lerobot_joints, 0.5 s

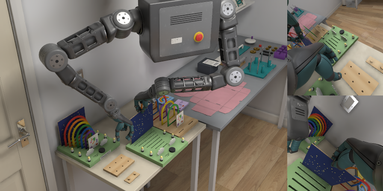R joints -18 10 -79 105 -51 -63 47, 107 147 195, 15 0 -99, 78 62 12, 0, tips 15 41 124, 23 55 125, 6 52 125, -10 43 56. L joints -46 77 -45 124 3 -19 2, -3 285 133, -13 21 -97, -20 95 24, 40, tips 15 -19 124, 24 -74 125, 6 -74 125, -10 -40 66. Torso joints 712. Base. Camera -1454 685 1244, 82 -29 -50, -35 -94 -3
{"right_j1.pos": -18.1, "right_j2.pos": 10.3, "right_j3.pos": -79.4, "right_j4.pos": 105.3, "right_j5.pos": -50.5, "right_j6.pos": -62.7, "right_j7.pos": 46.8, "right_grip.pos": 0, "right_thumb_x.pos": 15.4, "right_thumb_y.pos": 41.0, "right_thumb_z.pos": 124.3, "right_index_x.pos": 23.2, "right_index_y.pos": 54.6, "right_index_z.pos": 125.1, "right_middle_x.pos": 6.4, "right_middle_y.pos": 52.4, "right_middle_z.pos": 125.1, "right_ring_x.pos": -10.0, "right_ring_y.pos": 43.0, "right_ring_z.pos": 55.7, "left_j1.pos": -45.9, "left_j2.pos": 77.2, "left_j3.pos": -44.9, "left_j4.pos": 123.7, "left_j5.pos": 3.5, "left_j6.pos": -19.0, "left_j7.pos": 1.8, "left_grip.pos": 41, "left_thumb_x.pos": 15.4, "left_thumb_y.pos": -19.2, "left_thumb_z.pos": 124.1, "left_index_x.pos": 23.8, "left_index_y.pos": -73.8, "left_index_z.pos": 124.9, "left_middle_x.pos": 5.9, "left_middle_y.pos": -74.3, "left_middle_z.pos": 125.1, "left_ring_x.pos": -10.1, "left_ring_y.pos": -40.3, "left_ring_z.pos": 66.1, "t1.pos": 712.2, "forward.pos": 0.0, "left.pos": 0.0, "turn_left.pos": 0.0}

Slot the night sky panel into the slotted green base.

{"right_j1.pos": -18.3, "right_j2.pos": 9.3, "right_j3.pos": -79.5, "right_j4.pos": 104.3, "right_j5.pos": -50.9, "right_j6.pos": -62.7, "right_j7.pos": 47.0, "right_grip.pos": 0, "right_thumb_x.pos": 16.4, "right_thumb_y.pos": 62.0, "right_thumb_z.pos": 115.3, "right_index_x.pos": 20.9, "right_index_y.pos": 44.6, "right_index_z.pos": 120.3, "right_middle_x.pos": 5.0, "right_middle_y.pos": 41.5, "right_middle_z.pos": 118.7, "right_ring_x.pos": -9.9, "right_ring_y.pos": 43.1, "right_ring_z.pos": 55.6, "left_j1.pos": -45.9, "left_j2.pos": 77.2, "left_j3.pos": -44.9, "left_j4.pos": 123.7, "left_j5.pos": 3.5, "left_j6.pos": -19.1, "left_j7.pos": 1.8, "left_grip.pos": 42, "left_thumb_x.pos": 15.3, "left_thumb_y.pos": -18.8, "left_thumb_z.pos": 124.0, "left_index_x.pos": 24.3, "left_index_y.pos": -74.3, "left_index_z.pos": 124.9, "left_middle_x.pos": 5.9, "left_middle_y.pos": -74.9, "left_middle_z.pos": 125.2, "left_ring_x.pos": -10.1, "left_ring_y.pos": -40.3, "left_ring_z.pos": 66.2, "t1.pos": 712.2, "forward.pos": 0.0, "left.pos": 0.1, "turn_left.pos": 0.0}
